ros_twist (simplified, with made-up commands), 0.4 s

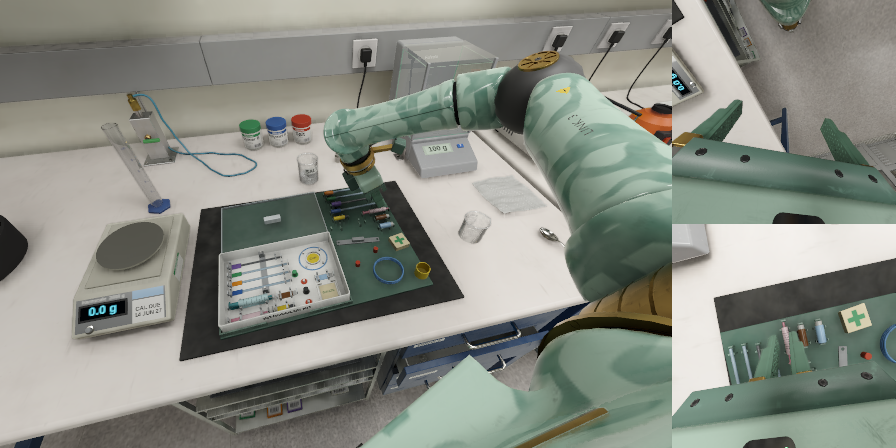R 517 -399 57, -12 -41 -91, -95 30 0, 15. L 342 382 237, 0 -1 -100, -57 82 0, 110. Base. Camera 149 -43 508, 57 -37 -73, -54 -84 0

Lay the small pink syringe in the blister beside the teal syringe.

right_twist: {linear: {x: -0.002, y: 0.002, z: -0.024}, angular: {x: 0.01, y: -0.01, z: 0.01}}
right_gripper: {position: 0.015}
left_twist: {linear: {x: 0.000, y: 0.000, z: 0.000}, angular: {x: 0.00, y: 0.00, z: 0.00}}
left_gripper: {position: 0.110}
cmd_vel: {linear: {x: 0.000, y: 0.000}, angular: {z: 0.000}}
